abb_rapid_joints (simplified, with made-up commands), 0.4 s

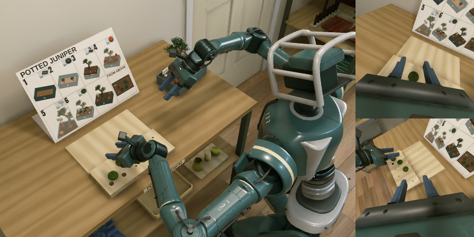R joints 98 14 -72 93 -100 66 25, 490 123 1031, 39 62 -68, 85 -53 0, 42. L joints 111 82 -110 122 -135 52 61, 528 372 925, 84 6 -53, 8 -100 0, 45. Torso joints 246. Base. Camera -110 888 1957, 39 -55 -74, -82 -58 0
T_ROB_R: MoveAbsJ [98.4,13.5,-72.4,92.9,-99.6,65.9,25.5], v10, fine, tool0;
T_ROB_R: g_MoveTo 41.6;
T_ROB_L: MoveAbsJ [111.5,82.2,-109.9,122.2,-134.7,52.2,61.4], v10, fine, tool0;
T_ROB_L: g_MoveTo 45.4;
Set_torso [246.3];
Set_base [0.0,0.0,0.0];

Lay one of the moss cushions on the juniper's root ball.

T_ROB_L: MoveAbsJ [111.5,82.1,-109.9,122.2,-134.7,52.2,61.5], v300, fine, tool0;
Set_base [4.8,61.7,3.7];
